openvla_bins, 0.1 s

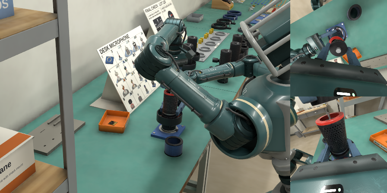R 95 52 1521, -41 59 -69, -91 -21 36, 53. L 91 -50 1465, -3 91 42, -86 19 -47, 53. Base. Camera 795, 3 -90 -43

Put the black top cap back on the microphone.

128 128 128 128 128 128 101 129 128 128 128 128 128 100 128 128 128
